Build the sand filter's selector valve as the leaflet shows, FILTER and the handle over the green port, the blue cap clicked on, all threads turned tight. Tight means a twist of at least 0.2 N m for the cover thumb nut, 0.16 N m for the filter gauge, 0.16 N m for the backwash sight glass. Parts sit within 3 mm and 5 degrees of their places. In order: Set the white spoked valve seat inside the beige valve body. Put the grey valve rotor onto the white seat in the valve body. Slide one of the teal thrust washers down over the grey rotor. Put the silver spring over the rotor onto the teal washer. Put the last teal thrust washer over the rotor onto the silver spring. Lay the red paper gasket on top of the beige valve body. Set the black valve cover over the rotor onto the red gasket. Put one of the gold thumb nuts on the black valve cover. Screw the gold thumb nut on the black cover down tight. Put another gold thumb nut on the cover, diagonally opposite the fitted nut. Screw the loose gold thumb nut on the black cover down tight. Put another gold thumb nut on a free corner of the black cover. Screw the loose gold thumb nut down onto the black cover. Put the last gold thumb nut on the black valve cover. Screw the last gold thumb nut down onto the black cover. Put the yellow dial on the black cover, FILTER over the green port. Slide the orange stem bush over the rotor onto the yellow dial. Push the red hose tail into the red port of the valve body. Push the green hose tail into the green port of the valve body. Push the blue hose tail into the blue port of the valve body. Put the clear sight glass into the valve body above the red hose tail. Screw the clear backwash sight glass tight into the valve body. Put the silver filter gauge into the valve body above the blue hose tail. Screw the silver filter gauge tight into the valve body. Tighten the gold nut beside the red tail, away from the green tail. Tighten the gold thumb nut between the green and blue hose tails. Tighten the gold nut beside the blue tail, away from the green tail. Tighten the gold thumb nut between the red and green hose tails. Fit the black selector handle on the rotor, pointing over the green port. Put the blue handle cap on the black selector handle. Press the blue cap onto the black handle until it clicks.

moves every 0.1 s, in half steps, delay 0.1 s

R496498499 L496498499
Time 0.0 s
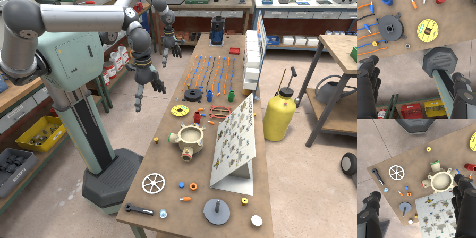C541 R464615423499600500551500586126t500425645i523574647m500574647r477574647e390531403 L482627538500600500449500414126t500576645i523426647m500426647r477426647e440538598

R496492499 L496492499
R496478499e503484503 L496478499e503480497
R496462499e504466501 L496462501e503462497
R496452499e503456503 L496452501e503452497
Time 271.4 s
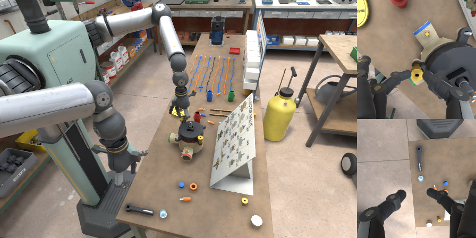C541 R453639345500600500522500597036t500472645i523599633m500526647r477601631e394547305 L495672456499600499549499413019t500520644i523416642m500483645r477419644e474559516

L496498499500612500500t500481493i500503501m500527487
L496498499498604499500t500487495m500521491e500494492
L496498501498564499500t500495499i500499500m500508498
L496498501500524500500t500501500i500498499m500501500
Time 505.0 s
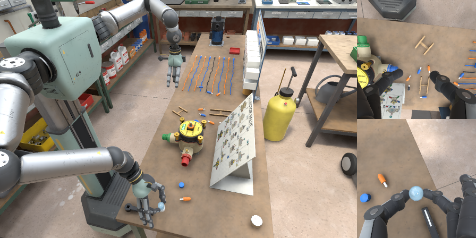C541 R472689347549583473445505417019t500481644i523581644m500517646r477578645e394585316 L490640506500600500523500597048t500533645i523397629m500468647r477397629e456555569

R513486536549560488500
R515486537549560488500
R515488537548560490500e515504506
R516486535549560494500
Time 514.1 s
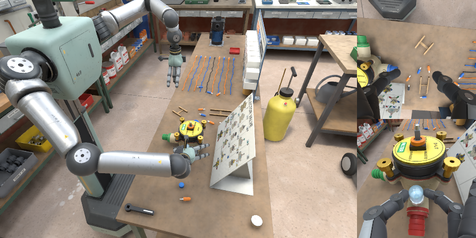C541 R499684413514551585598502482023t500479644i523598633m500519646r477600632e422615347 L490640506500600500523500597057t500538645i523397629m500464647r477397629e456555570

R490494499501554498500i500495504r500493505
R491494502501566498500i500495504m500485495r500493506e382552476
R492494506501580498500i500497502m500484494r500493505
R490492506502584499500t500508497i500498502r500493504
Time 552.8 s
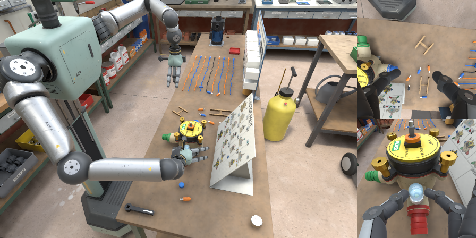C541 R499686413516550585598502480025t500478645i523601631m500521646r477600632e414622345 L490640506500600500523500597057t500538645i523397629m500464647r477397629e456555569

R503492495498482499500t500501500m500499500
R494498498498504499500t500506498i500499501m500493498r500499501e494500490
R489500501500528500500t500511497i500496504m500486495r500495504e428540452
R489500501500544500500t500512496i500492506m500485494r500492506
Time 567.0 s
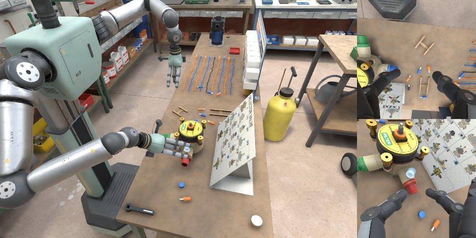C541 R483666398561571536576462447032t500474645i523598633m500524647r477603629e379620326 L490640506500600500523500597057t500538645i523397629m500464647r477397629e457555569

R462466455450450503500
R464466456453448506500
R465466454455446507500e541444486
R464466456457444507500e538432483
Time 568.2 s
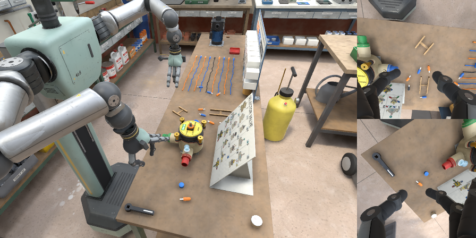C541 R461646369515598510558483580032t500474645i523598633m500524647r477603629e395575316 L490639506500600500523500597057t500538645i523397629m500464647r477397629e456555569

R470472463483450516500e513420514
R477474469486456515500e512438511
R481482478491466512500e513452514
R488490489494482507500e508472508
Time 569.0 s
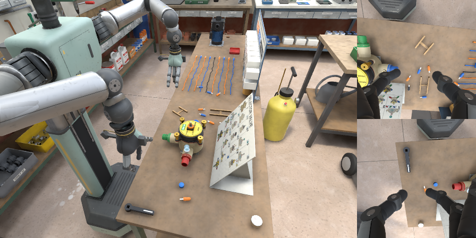C541 R455639361500600500522500597032t500474645i523598633m500524647r477603629e397555318 L490640506500600500523500597057t500538645i523397629m500464647r477397629e456555569

B500500499
B501496491
B502490476
B503483460
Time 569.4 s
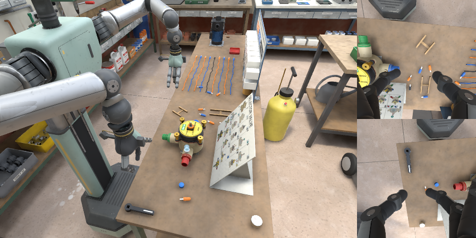C541 R453639359500600499524501597032t500474645i523598633m500524647r477603629e395555317 L491640504500600499525501597057t500538645i523397629m500464647r477397629e457555568

R497502489502500501500 B503477447
B504473436
B504471431
B504471432
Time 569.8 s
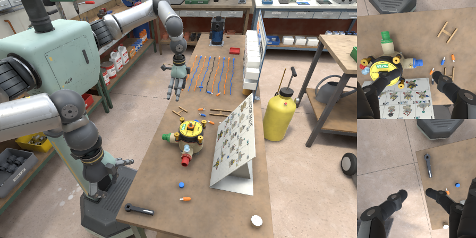C541 R434640333500600500540500592032t500474645i523598633m500524647r477603629e373555305 L495640470500600500541500591057t500538645i523397629m500464647r477397629e472555543

B503473437
B503478446
B502484460
B501490477
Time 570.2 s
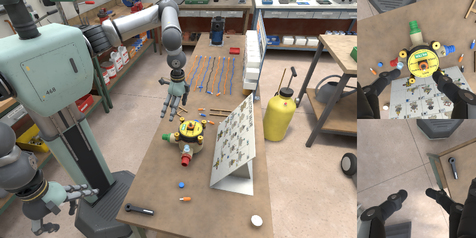C541 R408640312500600500556500583032t500474645i523598633m500524647r477603629e342555294 L493639435500600500556500583057t500538645i523397629m500464647r477397629e484555510

B501496489
B503496487
B506491473
B510485456
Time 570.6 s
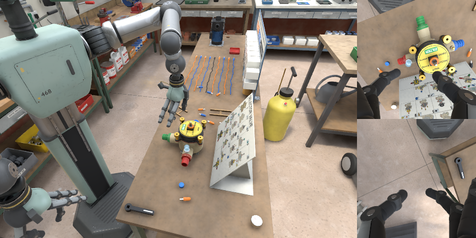C541 R402639308500600499560500580032t500474645i523598633m500524647r477603629e333555292 L493640428500600499560501580057t500538645i523397629m500464647r477397629e487555500

B512480444
B514476435
B514475432
B514476432
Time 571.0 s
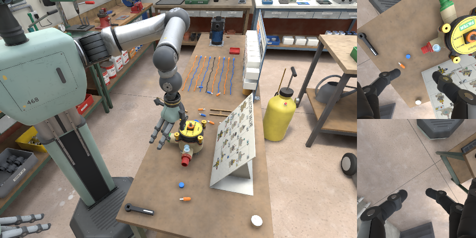C541 R377640290500600500573500568032t500474645i523598633m500524647r477603629e310555289 L487640392500600500573500568057t500538645i523397629m500464647r477397629e494555469

B513479439
B511482448
B508486460
B504492476
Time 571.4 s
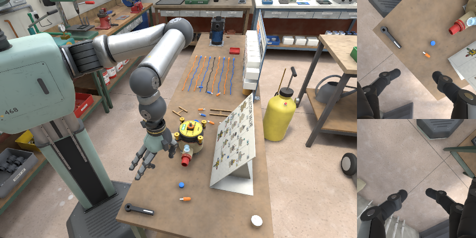C541 R350640279500600500584500555032t500474645i523598633m500524647r477603629e282555289 L476639360500600500584500554057t500538645i523397629m500464647r477397629e497555432

hold
hold
hold
hold
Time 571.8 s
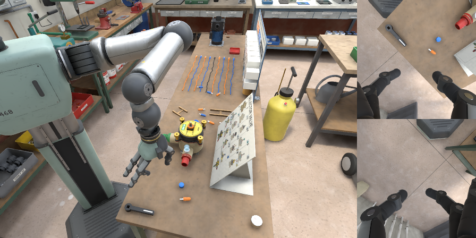C541 R346639279500600500585500553032t500474645i523598633m500524647r477603629e275555290 L474640356500600500585500552057t500538645i523397629m500464647r477397629e496555424

hold
hold
hold
hold
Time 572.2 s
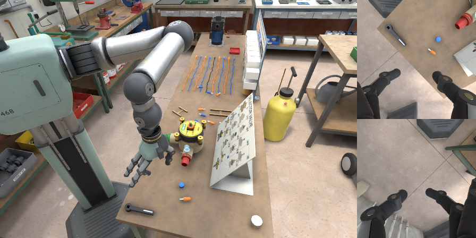C541 R346640278500600500585500553032t500474645i523598633m500524647r477603629e276555290 L474640356500600500585500552057t500538645i523397629m500464647r477397629e496555424

hold
hold
L527510492497524495500e495484495
L557522480496548491500e494472492
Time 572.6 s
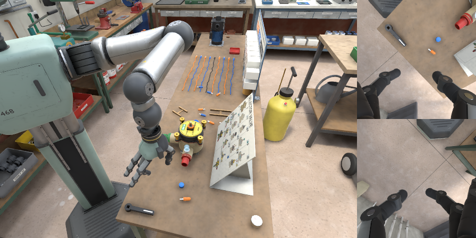C541 R346639279500600500585500553032t500474645i523598633m500524647r477603629e276555290 L475640356500600499586500550057t500538645i523397629m500464647r477397629e496555424

L577530473495564486500e495482488
L588534471496572483500
L592536472497576481500
L590536472499576479500
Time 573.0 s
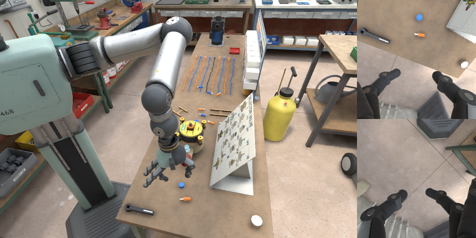C541 R346640278500600500585500553032t500474645i523598633m500524647r477603629e276555290 L493647349509599495600491504057t500538645i523397629m500464647r477397629e495552423

L590536472502574478500
L589536469502574476500e505532483
L589534469505574474500e506542485
L588536471507574473500e505546487
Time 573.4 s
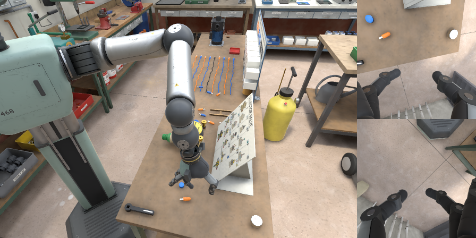C541 R346639278500600500585500553032t500474645i523598633m500524647r477603629e276555290 L513655342520597488584476451057t500538645i523397629m500464647r477397629e496556420

L587540475509572473500e503540480
L588544479511572472500e501534480
L585548483514572471500e499534479
L585552489516572469500e500546484
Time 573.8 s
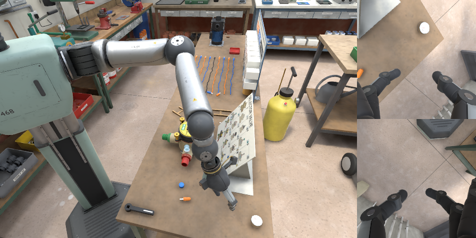C541 R347639278500600500585500553032t500474645i523598633m500524647r477603629e276555290 L532664337531593482541470414057t500538645i523397629m500464647r477397629e497564417

L580556494517570467500e500546485
Re505502497 L581560500517568467500e498548485
L576560501521566466500e495552480
L572558502521564466500e493554478
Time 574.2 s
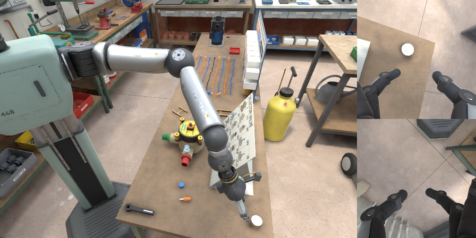C541 R346639278500600500585500553032t500474645i523598633m500524647r477603629e276555290 L551677336541588476486480403057t500538645i523397629m500464647r477397629e497573414

L557554502518554472500e491548477
L545550503514542477500e490548477
L523542500508522486500e489546479
L508536502
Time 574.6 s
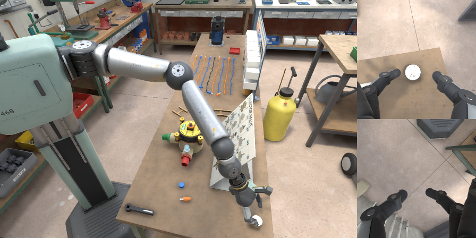C541 R347639278500600500585500553032t500474645i523598633m500524647r477603629e276555290 L563688336547583471450498413057t500538645i523397629m500463647r477397629e495583410

L500520500
L498506501500500500500
hold
hold
L497514503
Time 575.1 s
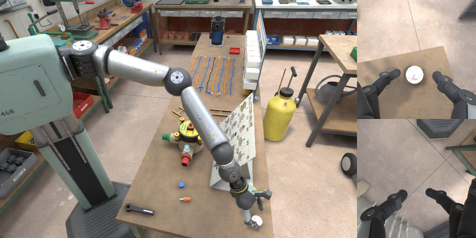C541 R346639278500600500585500553032t500474645i523598633m500524647r477603629e276555290 L564693336548583471449499414057t500538645i523397629m500463647r477397629e494588408

L499532504
L499540504
L499536502
L498526501
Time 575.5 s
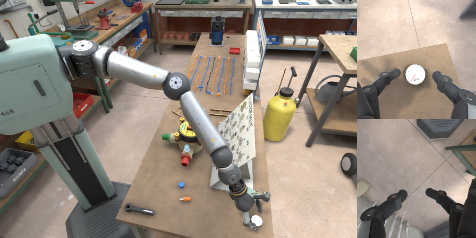C541 R346639278500600500585500553032t500474645i523598633m500524647r477603629e276555290 L564698336548583471449499414057t500538645i523397629m500463647r477397629e492592406

L498514501
L497504503
hold
hold
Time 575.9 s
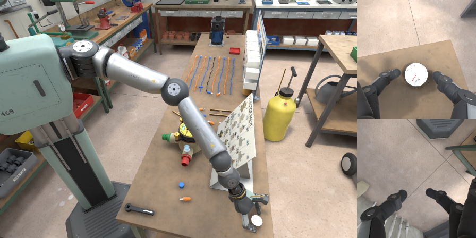C541 R346639278500600500585500553032t500474645i523598633m500524647r477603629e276555290 L564703336548583471449499414057t500538645i523397629m500463647r477397629e491595404

Lt500498500m500502500
Lt500495500m500505500
L499498502t500491500m500509500
Lt500489500m500511500
L498498501t500497500i500501501m500504500r500501501
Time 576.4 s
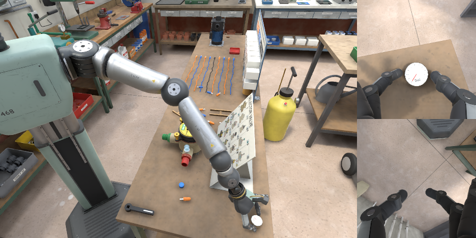C541 R346639278500600500585500553032t500474645i523598633m500524647r477603629e276555290 L564703336548583471449499414047t500533645i523397629m500469647r477397629e491595404

Lt500492498i500504504m500511497r500504504
Lt500498500i500500501m500504499r500500501
Lt500492498i500503503m500512497r500503503
Lt500487497i500504503m500519495r500504503
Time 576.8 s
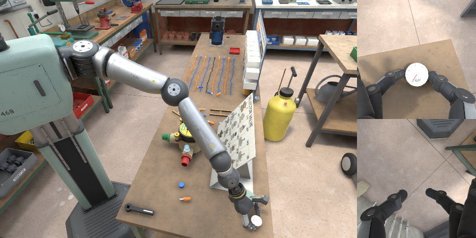C541 R347639278500600500585500553032t500474645i523598633m500524647r477603629e276555290 L564703336548583471449499414038t500529645i523399630m500474646r477399630e491596404

Lt500485496i500507506m500522493r500507506
Lt500484496i500507506m500522493r500507506
Li500506505r500506505
Li500506504r500506504
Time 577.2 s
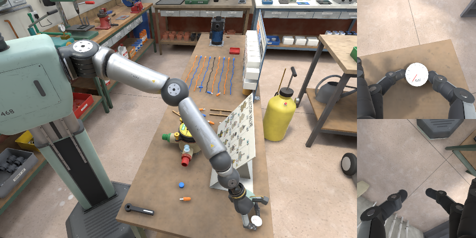C541 R347639278500600500585500553032t500474645i523598633m500524647r477603629e276555290 L564703336548583471449499414036t500528645i523405636m500475646r477406636e491596404

hold
hold
hold
hold
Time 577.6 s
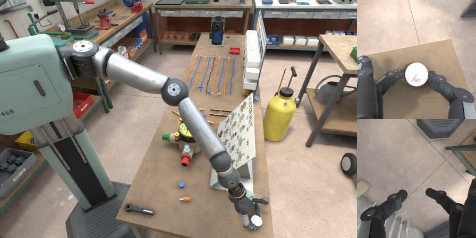C541 R347639278500600500585500553032t500474645i523598633m500524647r477603629e276555290 L564703336548583471449499414036t500528645i523415642m500474646r477415642e491596404

hold
Li500496498r500496498
hold
L498496501
L498486501
L498472501
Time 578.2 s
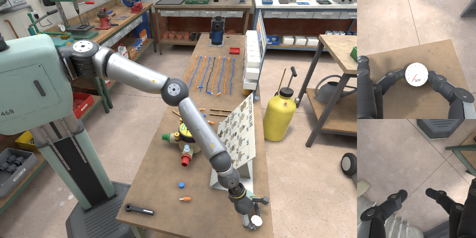C541 R347639278500600500585500553032t500474645i523598633m500524647r477603629e276555290 L564703336548583471449499414036t500528645i523412641m500474646r477412641e491595404

L497458503
L499446504i500501500r500501500
L498442501
L497446503i500502501r500502501
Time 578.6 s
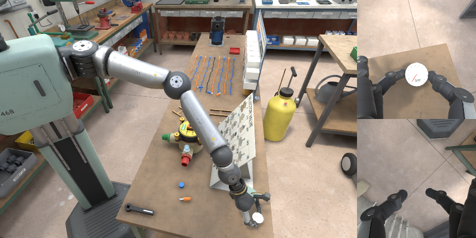C541 R347639278500600500585500553032t500474645i523598633m500524647r477603629e276555290 L564695336548583471449499414036t500528645i523412640m500474646r477412640e493589407

L498466501i500505502r500504502
Li500505503r500505503
hold
Li500505502r500504502
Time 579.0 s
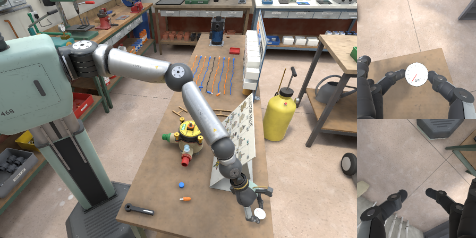C541 R346639279500600500585500553032t500474645i523598633m500524647r477603629e276555290 L564688336548583471449499414036t500528645i523416642m500474646r477416642e495585410

L493494504498496501500i500503501r500502501
L469480508491480512500
L443466514484460523500i500502501r500501500
L425456520478446529500
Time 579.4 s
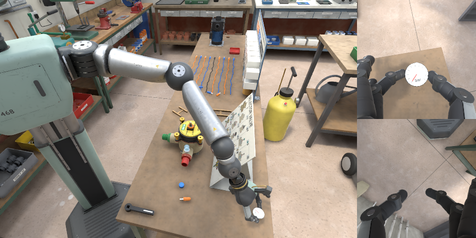C541 R347640278500600500585500553032t500474645i523598633m500524647r477603629e276555290 L561687337547584472455495411036t500528645i523420644m500474646r477419644e495583412

L416454522477438531500
L412452521479434532500r500503501
L411452518481434532500
L413452519481432532500
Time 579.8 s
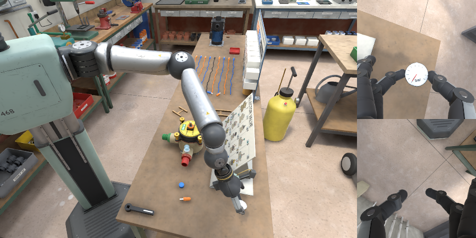C541 R346639279500600500585500553032t500474645i523598633m500524647r477603629e276555290 L544677341539589477500475403036t500528645i523422645m500474646r477420644e497579423

L413452519484430531500e503482513
L414452521486432529500
L410450520489430528500
L412450521491428527500
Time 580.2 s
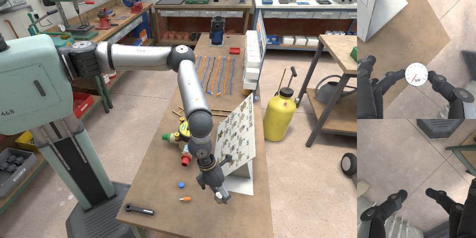C541 R347639278500600500585500553032t500474645i523598633m500524647r477603629e276555290 L526667345529594482552469420036t500528645i523422645m500474646r477422645e498576428

L412452521491428527500e502478492
Re502500499 L412452521493426525500e499458487
L412452521496426524500e498442485
L412452521498426522500e495436480
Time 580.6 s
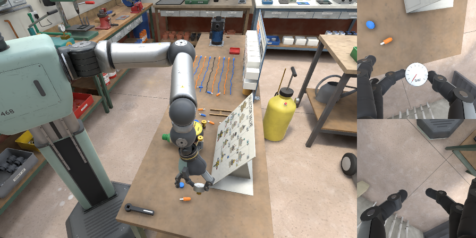C541 R347639278500600500585500553032t500474645i523598633m500524647r477603629e276555290 L507657349519597488590478461036t500528645i523422645m500474646r477422645e498571428

L412452521501426521500e494434484
L414452521503428519500e490436481
L421456519504434517500e488438482
L436464516504444516500e488450484
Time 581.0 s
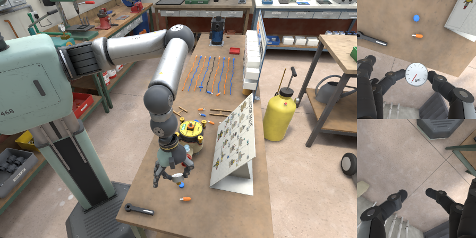C541 R346639278500600500585500553032t500474645i523598633m500524647r477603629e276555290 L489647353509599495599492513036t500528645i523422645m500474646r477422645e496557426

L447470513503454511500e491468487
L460478510504466509500e492476490
L471484509502474507500e492476492
L482490506501486504500e495484495
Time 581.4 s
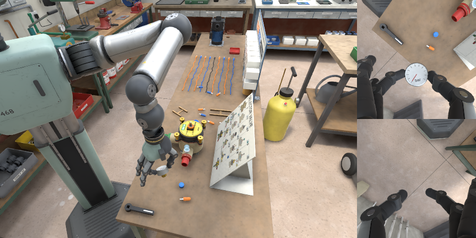C541 R346639278500600500585500553032t500474645i523598633m500524647r477603629e276555290 L477641356502600499588499547036t500528645i523422645m500474646r477422645e494549424

hold
hold
hold
hold
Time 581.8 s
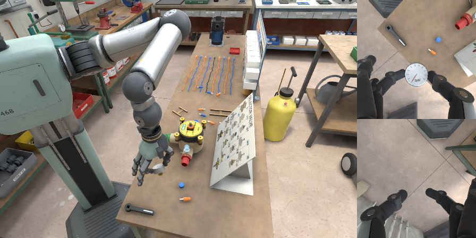C541 R346639278500600500585500553032t500474645i523598633m500524647r477603629e276555290 L474640356500600500585500552036t500528645i523422645m500474646r477422645e494547424

B500500501
B497504509
B493510523
B488517539
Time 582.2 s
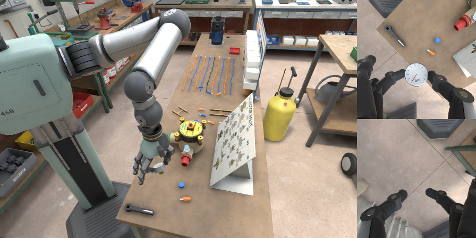C541 R349640279500600500584500554032t500474645i523598633m500524647r477603629e277555290 L476640359500600500584500554036t500528645i523422645m500474646r477422645e494547426

B483522553
B480526563
B478528568
B478528568
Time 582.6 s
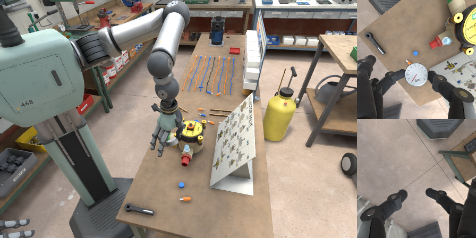C541 R376639293500600500574500567032t500474645i523598633m500524647r477603629e300555291 L488640393500600500574501567036t500528645i523422645m500474646r477422645e494547458

B480526564
B483522555
B487517543
B492511528
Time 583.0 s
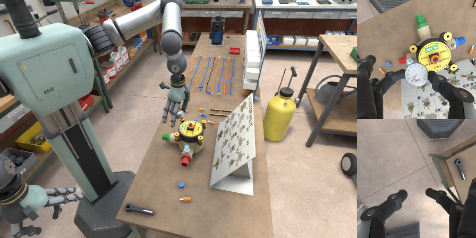C541 R402639313500600500561501580032t500474645i523598633m500524647r477603629e329555297 L494640431500600499561501579036t500528645i523422645m500474646r477422645e488547498

B497505513
B499505511
B498511522
B495520539
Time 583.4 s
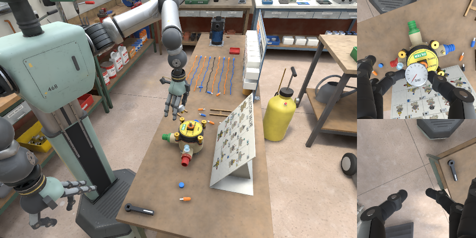C541 R409640317500600500556500583032t500474645i523598633m500524647r477603629e338555299 L494639440500600500557500582036t500528645i523422645m500474646r477422645e485547509

L502500517500498500500 B493528553
B491534563
B490536568
B490536568
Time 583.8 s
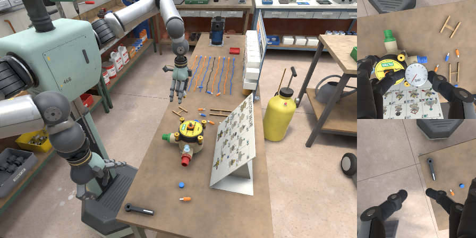C541 R433639340500600500542500591032t500474645i523598633m500524647r477603629e363555309 L497640476500600500542500591036t500528645i523422645m500474646r477422645e477547538

B492532563
B493527554
B495521542
B497513526
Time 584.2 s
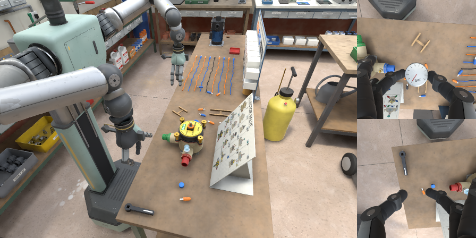C541 R455639369500600500525500597032t500474645i523598633m500524647r477603629e393555326 L493640514500600500525500597036t500528645i523422645m500474646r477422645e462547573

B499505511
hold
hold
hold
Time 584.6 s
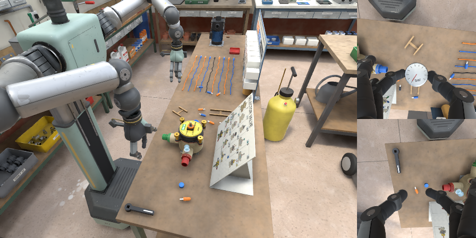C541 R458640373500600500522500598032t500474645i523598633m500524647r477603629e400555331 L492640519500600500522500598036t500528645i523422645m500474646r477422645e457547580

hold
hold
hold
hold
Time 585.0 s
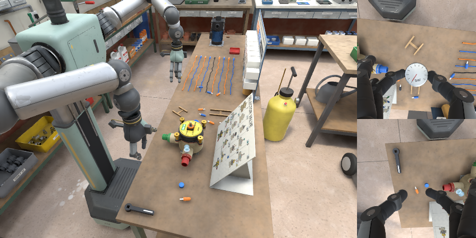C541 R458639373500600500522500598032t500474645i523598633m500524647r477603629e400555331 L492640519500600500522500598036t500528645i523422645m500474646r477422645e457547580

hold
L499500496500496500500
L506510477493478502500
L516522455484460504500
